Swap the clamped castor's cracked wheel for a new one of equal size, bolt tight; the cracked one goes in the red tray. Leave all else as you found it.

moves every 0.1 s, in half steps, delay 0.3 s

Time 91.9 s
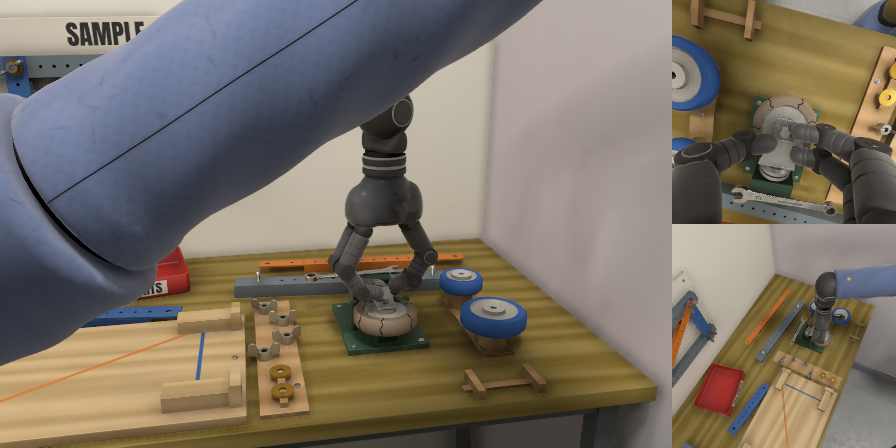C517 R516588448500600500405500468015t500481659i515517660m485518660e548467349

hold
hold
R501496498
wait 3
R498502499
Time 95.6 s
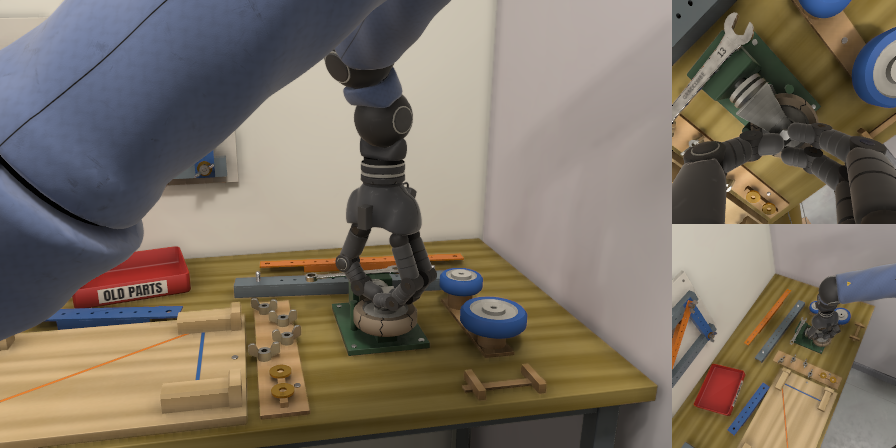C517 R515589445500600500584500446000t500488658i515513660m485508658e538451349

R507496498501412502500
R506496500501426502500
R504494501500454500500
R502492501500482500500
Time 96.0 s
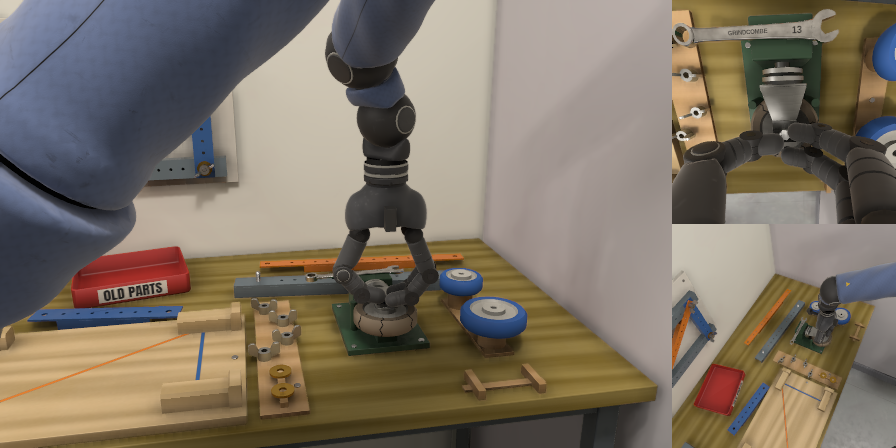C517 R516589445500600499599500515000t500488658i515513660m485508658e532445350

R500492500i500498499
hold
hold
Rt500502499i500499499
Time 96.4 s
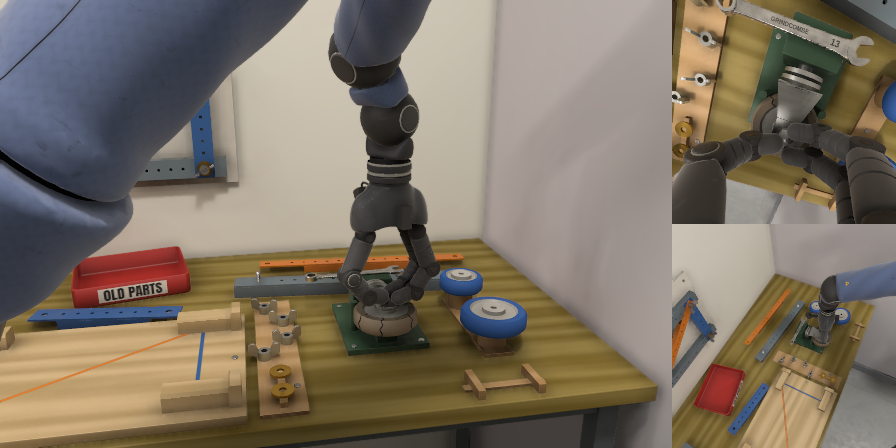C517 R517589445500600499590500543000t500488659i515513660m485508658e529442351

Rt500501500
Rt500499500i500501500m500501500
R498494499500506500500t500497500i500503500m500503500
R498494499501526498500t500496500i500504500m500504500
R494494498501550498500t500495499i500505500m500506500
R492496498502574499500t500495499i500502500m500506501
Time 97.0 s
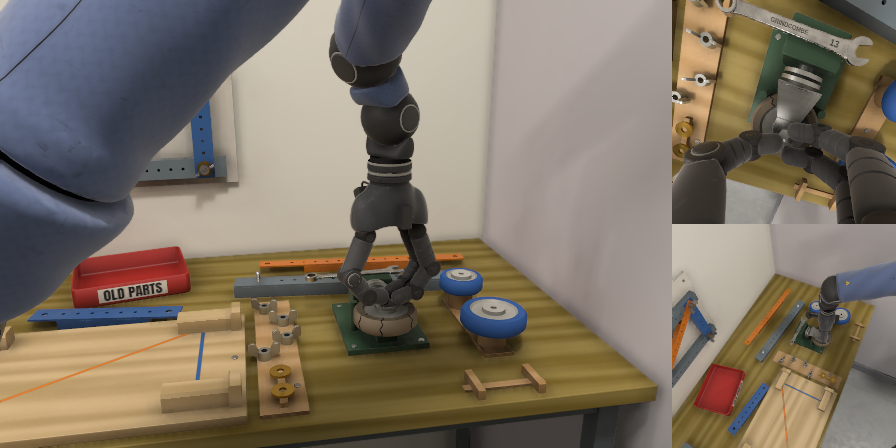C517 R517589445500600499591500542001t500487659i515513660m485508658e529442351

R493498496500590500500t500497499m500505501
R492500498500596500500t500499500m500504501
R492498500501598498500
R491498501501598498500
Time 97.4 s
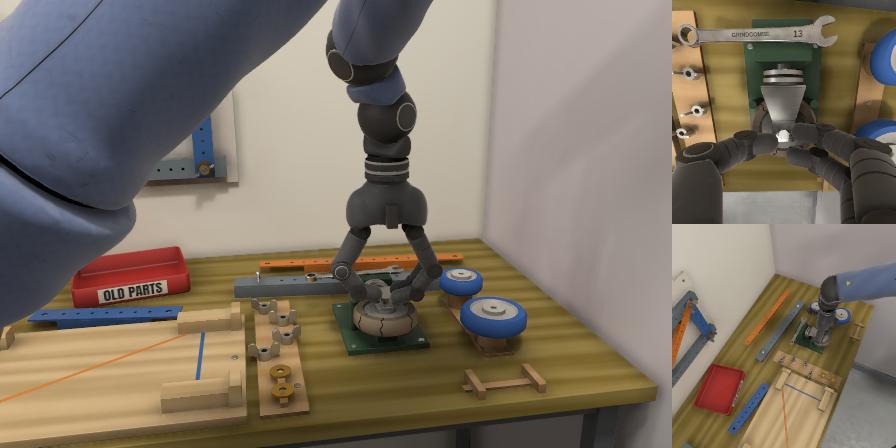C517 R516588445500600500600500501012t500481659i515518660m485514659e532445349

R493498502500598500500
R495498503500598500500
R497498503499598498500e518526510
R496498505499598498500
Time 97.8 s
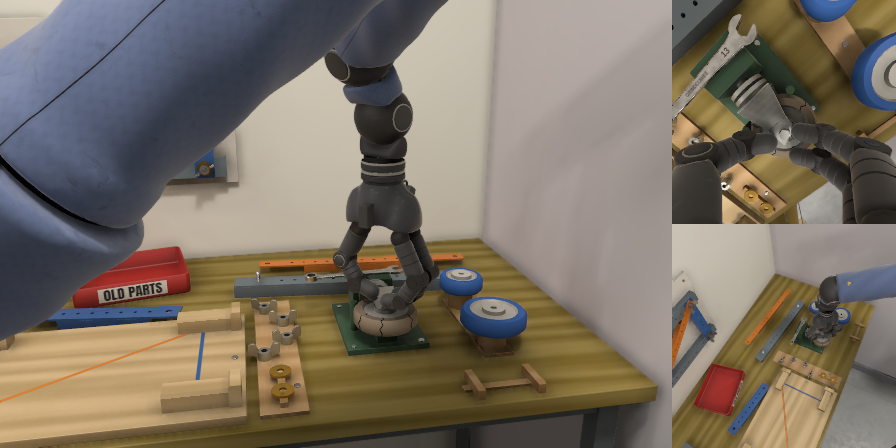C517 R515589445500600500575500434014t500481659i515517660m485517659e537451348

R496498505501596498500
R499498504501598498500
R499498504501598498500
R501498504501598498500
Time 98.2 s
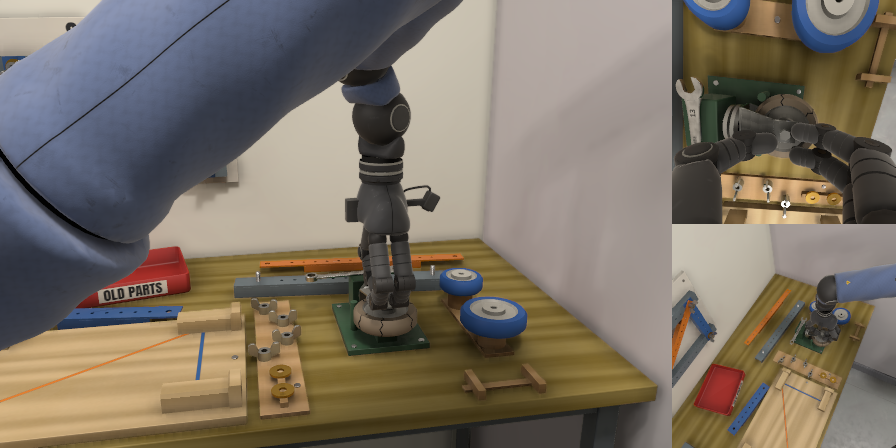C517 R514589447500600500512500401014t500481659i515517660m485517659e541456349

R501498504501598498500
R501498502500598500500
R504498501500598500500
R506498502501598498500
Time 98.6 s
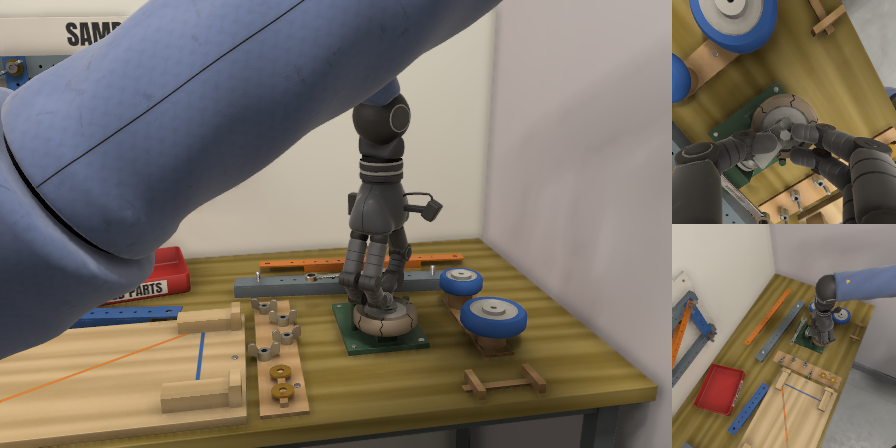C517 R515589448500600500442500418014t500481659i515517660m485517659e546463349

R506498500501598498500e513524506
R504496499501596498500
R503498497500596500500
R503498497500592500500e504510501
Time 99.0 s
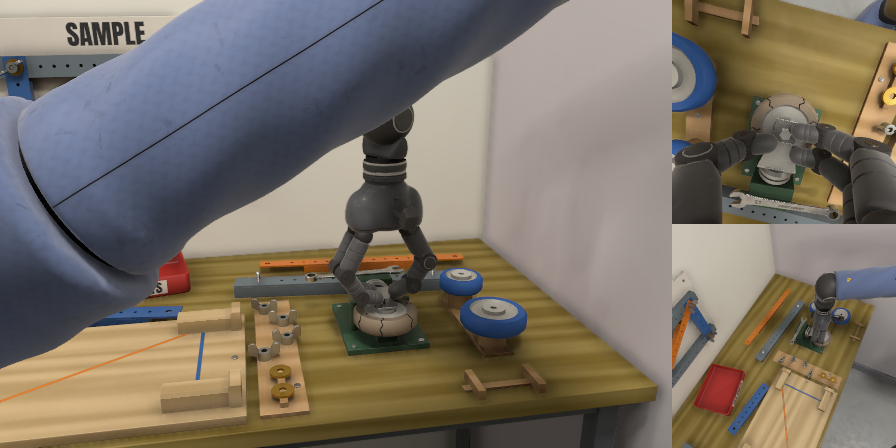C517 R516589449500600500403500478014t500481659i515517660m485517659e550469349

R506498495499578498500e486478504
R501496496499556498500
R499496498500530500500
hold
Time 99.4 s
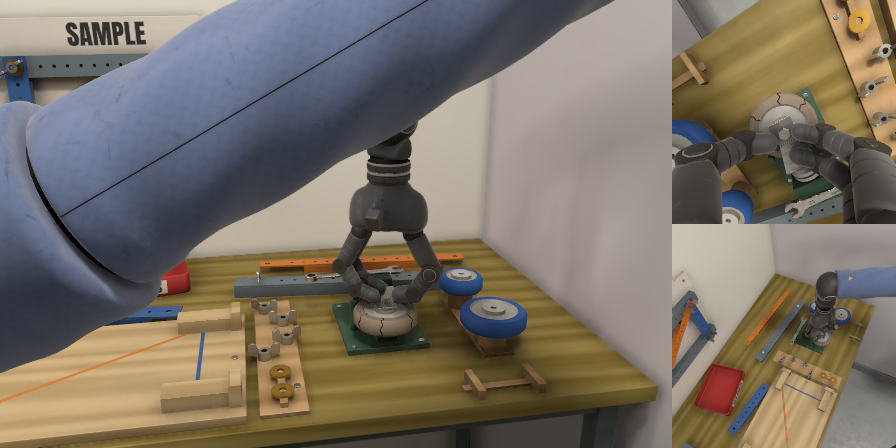C517 R517590449500600500411500545014t500481659i515517660m485517659e552472349

hold
hold
R497496497
hold
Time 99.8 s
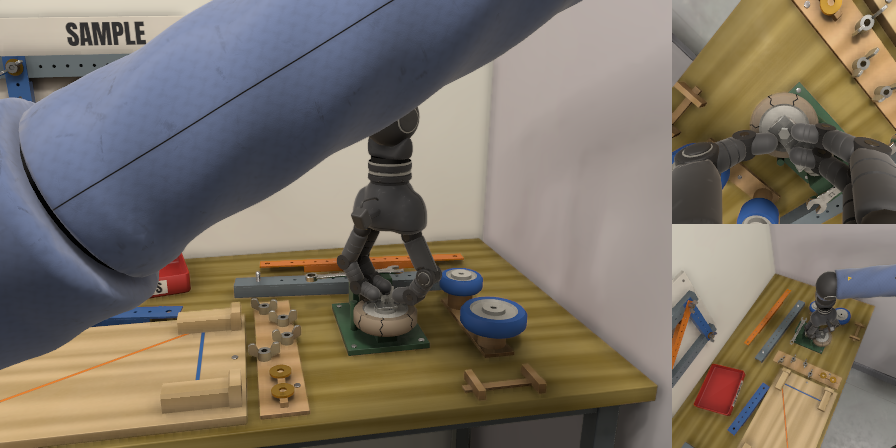C517 R518590448500600500421500562014t500481659i515517660m485517659e550470349

R499496498
hold
Rt500506500i500495500m500496501
R497496497502506501500
R497494497502508499500i500495500m500495500
Rt500501500i500495500m500495500
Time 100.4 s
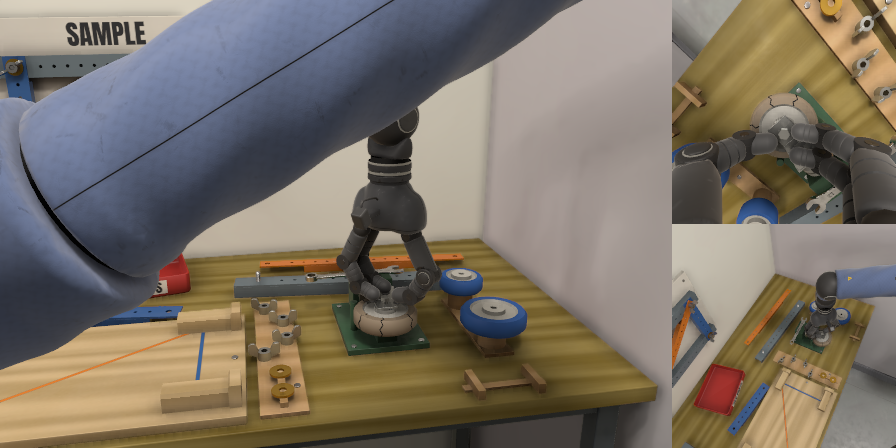C517 R518590448500600500421500561014t500481659i515517660m485517659e550470349

R499496498500500500500t500498500i500499500m500495500
Rm500495500
R499498498500490500500t500501499i500498499m500500499
R496496499500468500500t500505497i500495497m500498498
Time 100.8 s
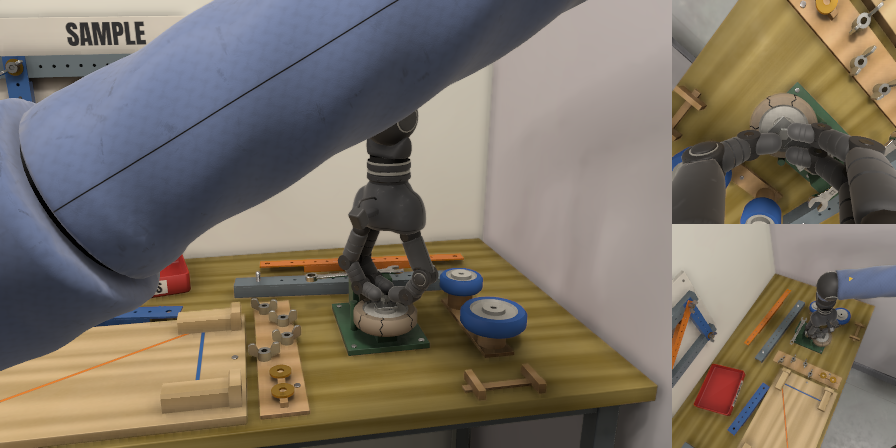C517 R517589448500600500423500564005t500486659i515513661m485512660e550470348

R494496500500442500500t500507497i500494497m500498498e489484507
R494496500500420500500t500504498i500495498m500499499
R492496498500408500500t500502500i500497499m500501500
R492496498500404500500
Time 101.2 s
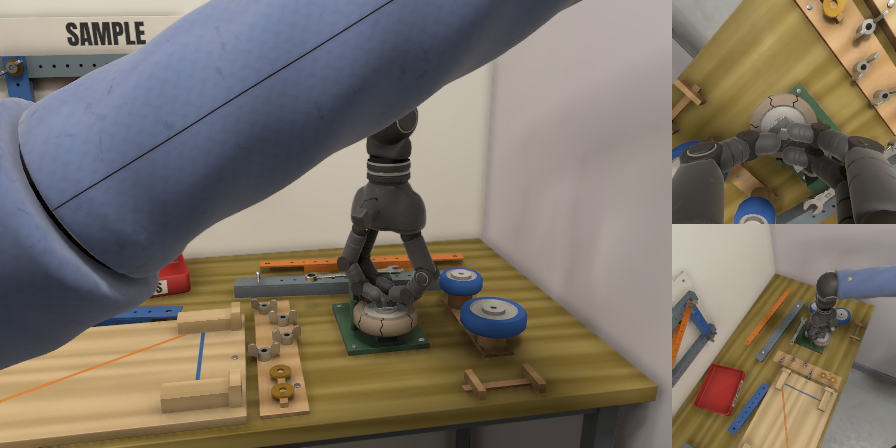C517 R517589448500600500417500555003t500485658i515512661m485509659e550469349

R492498498499402502500
R493498496499402502500e484476504
R494498494502400501500e480472502
R494498494502400501500t500501499
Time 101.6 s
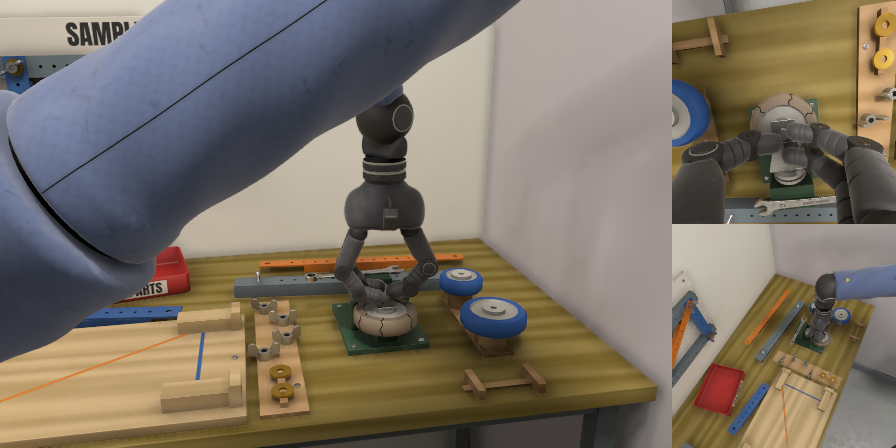C517 R516589449501600500400501493001t500486658i515511660m485509659e546464350

R496496493499402502500
R496498493499402502500
R496498493500402500500
R498496493502400501500
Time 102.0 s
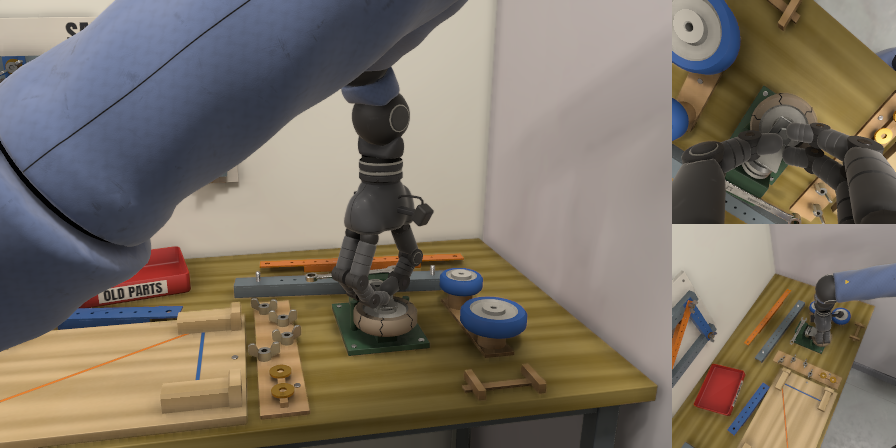C517 R515589448500600500431501428001t500487658i515512661m485509659e542458350

R500496492501402502500e479476502
R500496492500402500500
R500498492500400500500
R502496494499400502500
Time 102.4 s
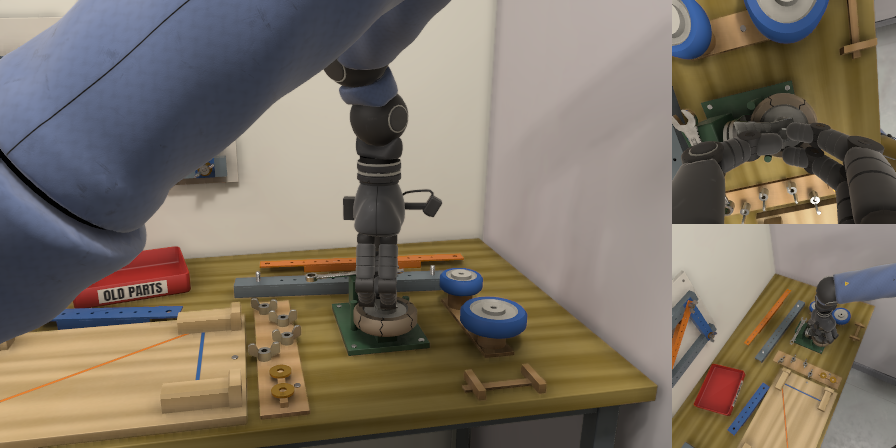C517 R514589447500600500496500400001t500487658i515512661m485509659e538452350

R504496495499400502500t500502500i500495498m500499500
R504496495502402501500
R504496495502402501500
R506498495500400500500e473478513
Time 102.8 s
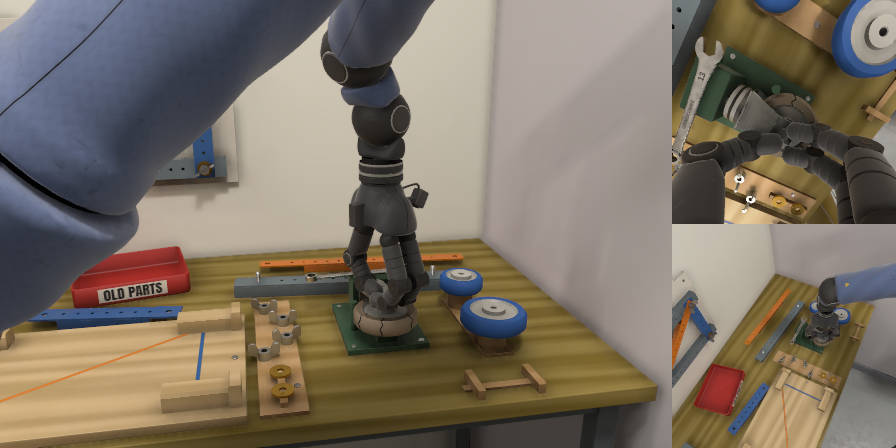C517 R515589445500600500564500423001t500487658i515512661m485509659e533446350

R505498497500402500500
R504496499499410502500e501502504
R502494499499424502500e520518498
R501494498500450500500
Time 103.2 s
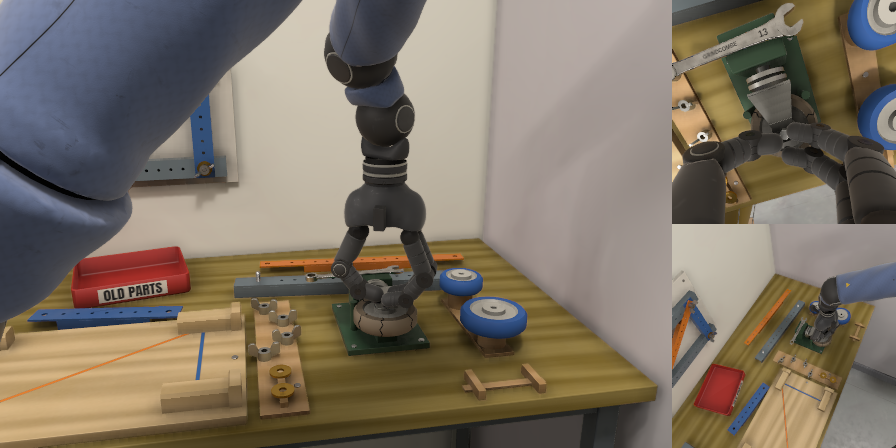C517 R516589445500600500599500486000t500487658i515512661m485508659e527440351

R499492498
R496492499500496500500t500502498i500494497m500499500
hold
R499492498t500503498
